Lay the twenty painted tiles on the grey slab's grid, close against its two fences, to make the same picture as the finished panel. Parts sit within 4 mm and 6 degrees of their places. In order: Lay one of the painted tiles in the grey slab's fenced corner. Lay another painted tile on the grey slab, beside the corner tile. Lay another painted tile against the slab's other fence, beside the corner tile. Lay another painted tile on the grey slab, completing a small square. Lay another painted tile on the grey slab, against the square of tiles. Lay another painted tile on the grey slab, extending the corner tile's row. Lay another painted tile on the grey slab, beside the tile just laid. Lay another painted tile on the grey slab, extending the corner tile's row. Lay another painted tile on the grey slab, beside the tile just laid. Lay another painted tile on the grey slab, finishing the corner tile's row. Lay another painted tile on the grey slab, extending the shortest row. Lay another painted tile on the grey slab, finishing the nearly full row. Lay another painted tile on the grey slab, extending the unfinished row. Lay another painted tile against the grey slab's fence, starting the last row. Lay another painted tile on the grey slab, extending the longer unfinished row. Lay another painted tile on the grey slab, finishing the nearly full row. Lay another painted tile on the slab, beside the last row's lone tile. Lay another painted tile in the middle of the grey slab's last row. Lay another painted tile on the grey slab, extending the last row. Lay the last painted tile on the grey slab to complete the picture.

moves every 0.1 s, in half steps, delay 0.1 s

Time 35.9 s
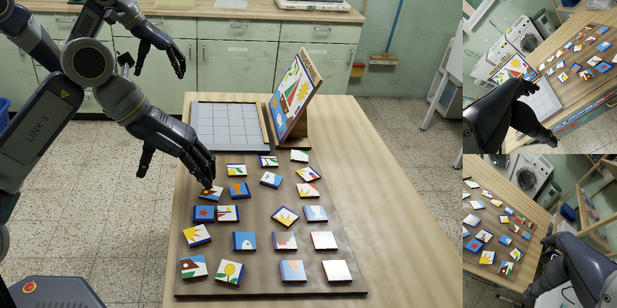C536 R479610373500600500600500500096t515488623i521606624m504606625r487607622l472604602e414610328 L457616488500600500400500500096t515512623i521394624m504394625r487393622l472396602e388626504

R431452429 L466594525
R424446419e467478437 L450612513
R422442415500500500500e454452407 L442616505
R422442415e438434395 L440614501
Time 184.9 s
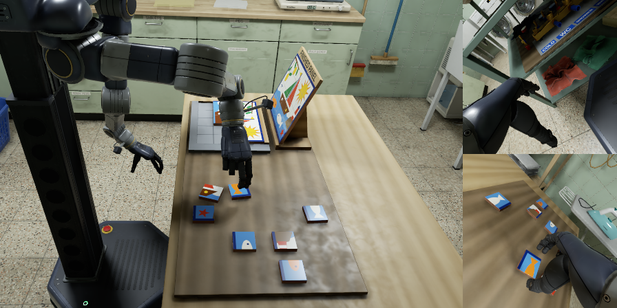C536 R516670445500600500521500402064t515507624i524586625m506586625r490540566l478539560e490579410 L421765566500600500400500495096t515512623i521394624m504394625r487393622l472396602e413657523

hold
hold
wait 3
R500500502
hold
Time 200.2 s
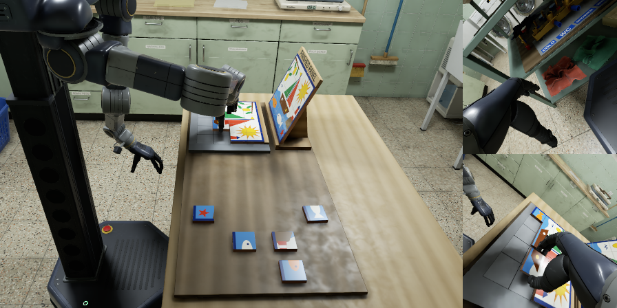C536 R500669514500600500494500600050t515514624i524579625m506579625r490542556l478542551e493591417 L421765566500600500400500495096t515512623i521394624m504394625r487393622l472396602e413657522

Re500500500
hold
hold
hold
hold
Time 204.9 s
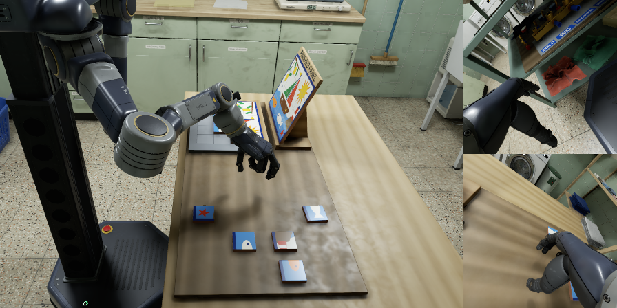C536 R527666442500600501592500460063t515508624i524586625m506586625r490540566l478539560e467603383 L421765566500600500400500495096t515512623i521394624m504394625r487393622l472396602e413657522

R535502396500582502500e505514508
R535500396500580502500e513506513
R534500400498578500500e519498515
R532502406498574500500e525494520
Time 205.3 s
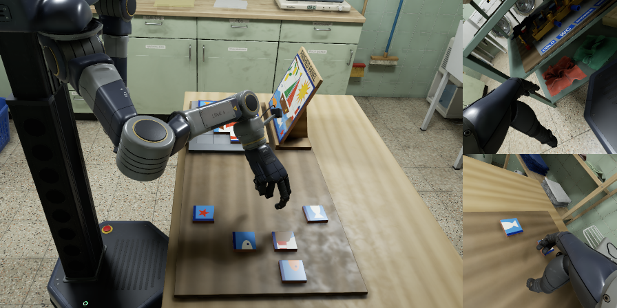C536 R535666419500600501552501415063t515508624i524586625m506586625r490540566l478539560e469605385 L421765566500600500400500495096t515512623i521394624m504394625r487393622l472396602e413657522

R527508420498562500500
R522516435498550500500
R513520457500534500500
R508520474500520498500
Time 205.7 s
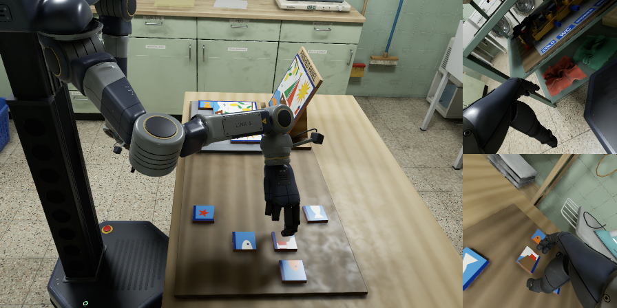C536 R541669403500600500511500401063t515508624i524586625m506586625r490540566l478539560e472606389 L421765565500600500400500495096t515512623i521394624m504394625r487393622l472396602e413657522

R503512488498510498500
R500504498
hold
R498498502
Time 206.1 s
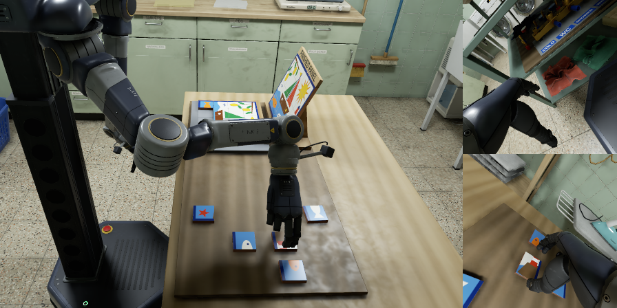C536 R542671400500600500504500400063t515508624i524586625m506586625r490540566l478539560e473607390 L421765565500600500400500495096t515512623i521394624m504394625r487393622l472396602e413657522

hold
hold
R498512502500498500500
R498526502
R498532502500498500500
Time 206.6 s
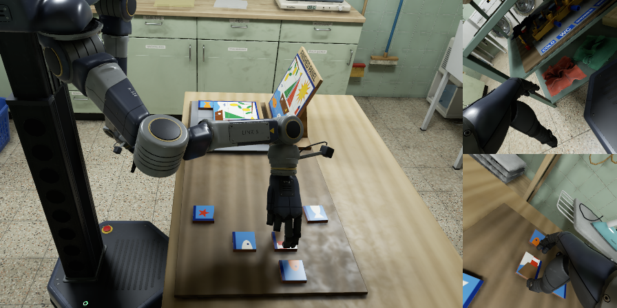C536 R542674400500600500505500400063t515508624i524586625m506586625r490540566l478539560e473609391 L421765565500600500400500495096t515512623i521394624m504394625r487393622l472396602e413657522

R498528502t500504500i500496500m500496500
R498520502t500505500i500495500m500495500e502504504
R498510502m500495500
R498502500t500504500i500495500m500495500
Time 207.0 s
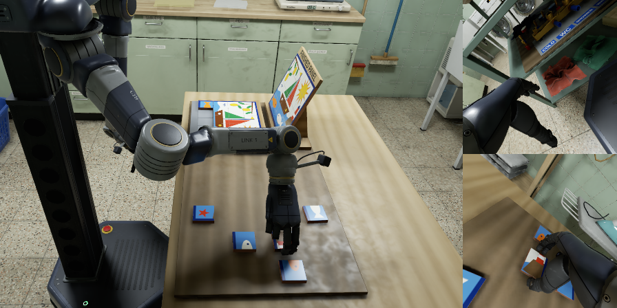C536 R542679400500600500505500400056t515511624i524582625m506582625r490540566l478539560e473610392 L421765565500600500400500495096t515512623i521394624m504394625r487393622l472396602e413657522

Rt500504500i500495500m500495500
Rt500499500i500495500m500498500
Rt500502500i500499500
Rt500508499i499498499m500498499r500500498l501500499
Rt501513499i499497500m500496499r500500497l501500497
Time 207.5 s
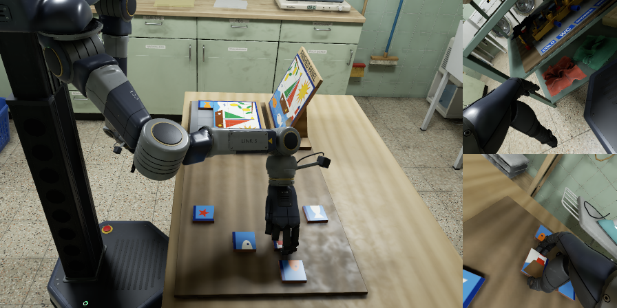C536 R542679400500600500505500400052t515512624i524579625m506579625r490540566l479539560e473610392 L421765565500600500400500495096t515512623i521394624m504394625r487393622l472396602e413657522

R498496502t501513499i499496500m500495499
R496476508500498500500t501512499i500494500m500493499r500500497l501500497
R491452515500494500500i500493499r500500497l501500497
R482440537500484500500
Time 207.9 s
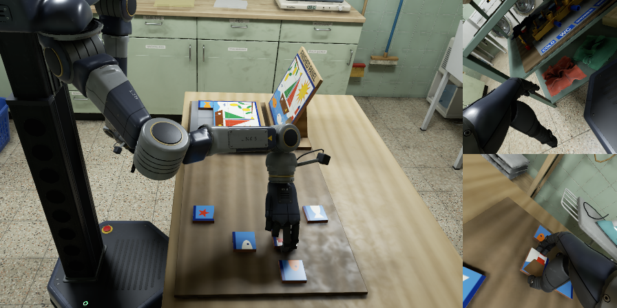C536 R541673402500600500509500400050t515514624i524579625m506579625r490540561l479539555e472609390 L421765565500600500400500495096t515512623i521394624m504394625r487393622l472396602e413657522

R472442562500474500500r500500497l500500498e495474484
R460460588500462500500l500500498e497482490
R453480603500456500500e500494498
R449494611500452502500r500501498l500501498e507502508
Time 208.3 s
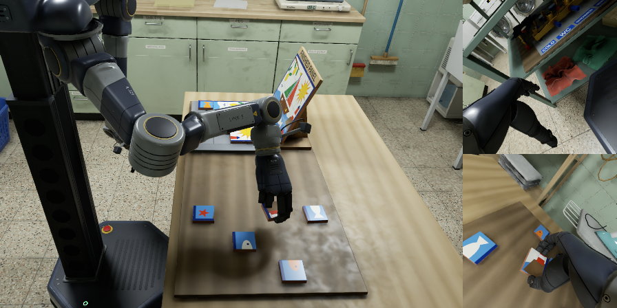C536 R534666419501600500533500406050t515513624i524579625m506579625r490540559l479539553e471605388 L421765565500600500400500495096t515512623i521394624m504394625r487393622l472396602e413657522

R449498615500450502500e513506515
R448498617502450500500e521502523
R448500617502450500500r500501498l500501499e526502530
R449498615500450500500e532502538
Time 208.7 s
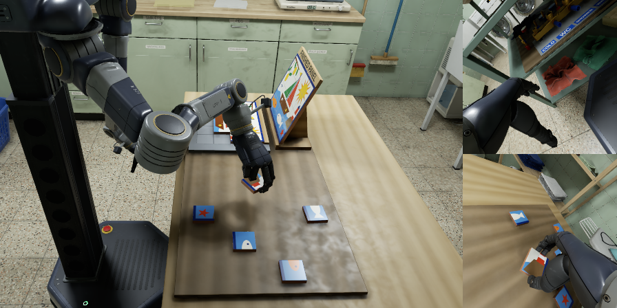C536 R523666444500600500566500425050t515513624i524579625m506579625r490541557l479540552e476606393 L421765565500600500400500495096t515512623i521394624m504394625r487393622l472396602e413657522

R449500615500452500500e535504546
R449498615500452500500r499501499l500501499e539500553
R449498615502450502500e536502558
R449498615502450500500e534504564
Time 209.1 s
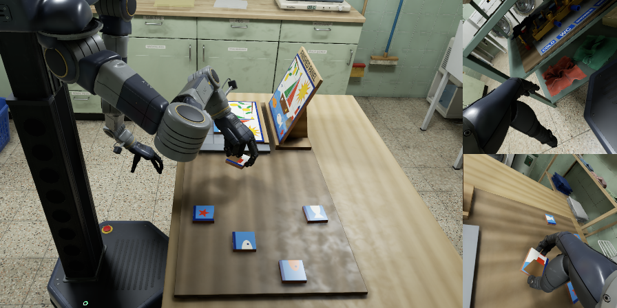C536 R512666469500600500589500454050t515513624i524579625m506579625r490542556l478541551e484606404 L421765566500600500400500495096t515512623i521394624m504394625r487393622l472396602e413657522

R449500613500450500500e534504570
R449500609500452500500e530504572
R454502601502456500500e524500570
R461506586502464500500e518500561
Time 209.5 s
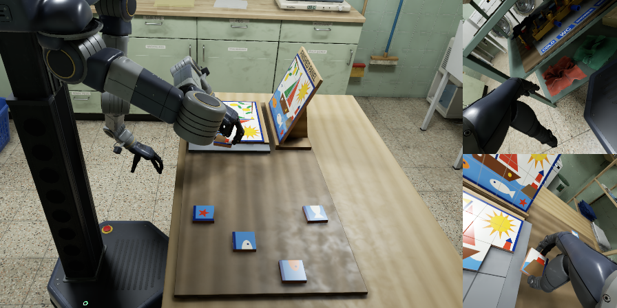C536 R501666493500600500599500488050t515513624i524579625m506579625r490542556l478542551e490607420 L421765566500600500400500495096t515512623i521394624m504394625r487393622l472396602e413657522

R470510566500470500500e511504549
R479512545500480500500e504508534
R486512525502488500500e501504518
R493506510
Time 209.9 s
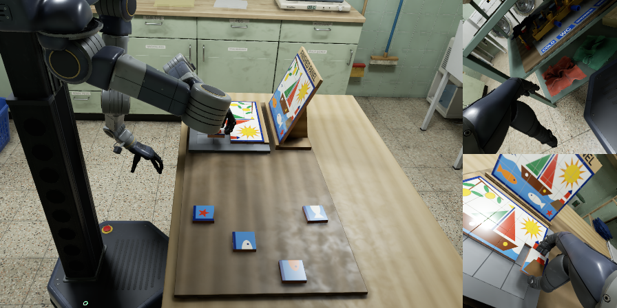C536 R496669504500600500600500505050t515513624i524579625m506579625r490542556l478542551e492608428 L421765566500600500400500495096t515512623i521394624m504394625r487393622l472396602e413657522

R498500502
hold
hold
R498512500
R498524500500498500500
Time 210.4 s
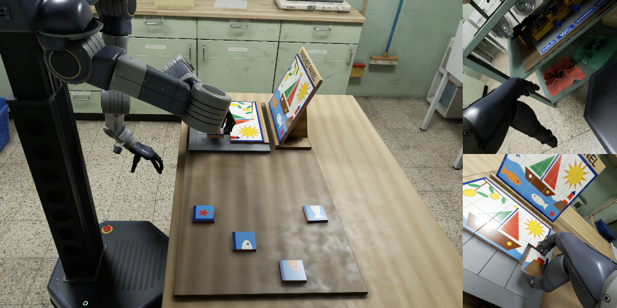C536 R496669505500600500600500505050t515513624i524579625m506579625r490542556l478542551e492609428 L421765566500600500400500495096t515512623i521394624m504394625r487393622l472396602e413657522

R498526500
R500522500t500509499i499496500m500495499r500501500
R500514502t500503500i500499500m500498500
R498508502t500499500i500501500m500501500r500499500
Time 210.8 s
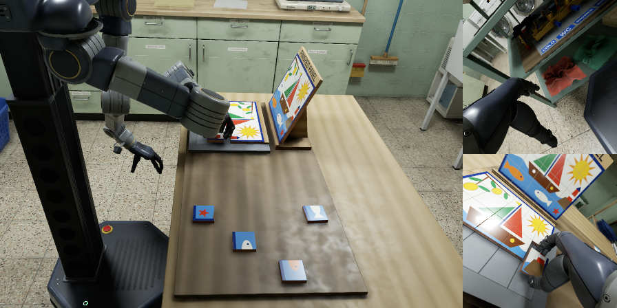C536 R497675505500600500600500506051t515513624i524579625m506579625r490543556l478542551e491611429 L421765566500600500400500495096t515512623i521394624m504394625r487393622l472396602e413657522

R496500502500500496500t500498500i500502500m500502500r500499500
R496496502501500490500t500497500i500503500m500504500
R494492498501500482500t500496500i500504500m500504500e503496514
R494490494501502478500t500496500i500505500m500505500r500499502l501498502
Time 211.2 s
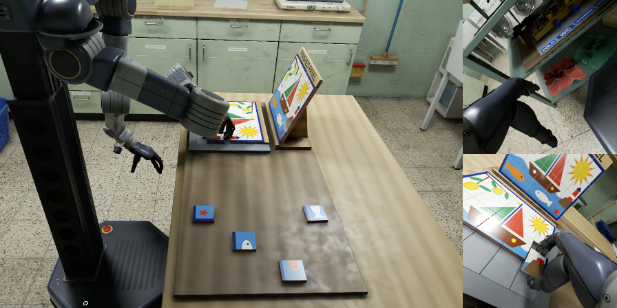C536 R497675505505600500600495506056t515510624i524582625m506582626r490542556l478542551e491611430 L421765566500600500400500495096t515512623i521394624m504394625r487393622l472396602e413657522

R502492494501502478500r500499506l501498505
R510494499501500482500t500499500
R518496503
R524498506r500500502l500500504
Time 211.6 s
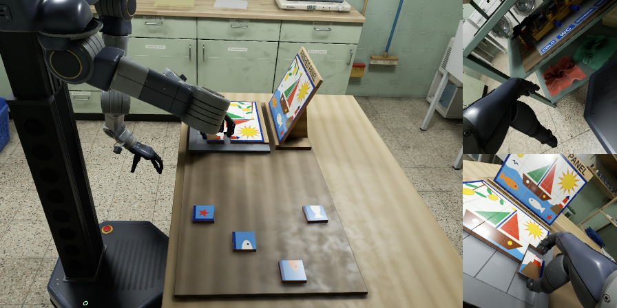C536 R498673505519598501598481506064t515507624i524586625m507586626r490541561l479540555e492611432 L421765566500600500400500495096t515512623i521394624m504394625r487393622l472396602e413657522

R522500503r500500502
R516500501r500500502l500500504
R510498501r500500502l500500502
Rt500501500r500500502e504490502
